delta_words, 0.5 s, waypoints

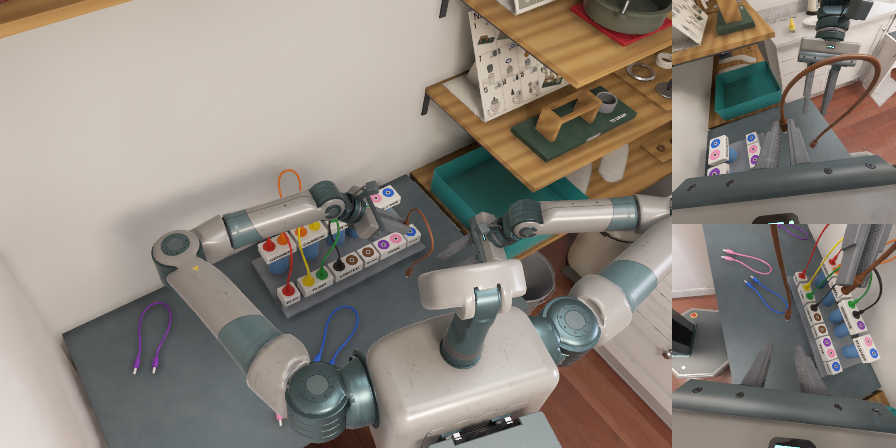R 324 1319 927, -56 83 7, -13 -18 98, 40. L 207 1232 979, 74 63 24, 31 0 -95, 13. Base. Camera 1559, 3 78 62, 100 -3 0

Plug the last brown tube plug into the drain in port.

R left 70 down 1 near 8 tipaway 0 L up 1 close 13 B500500500
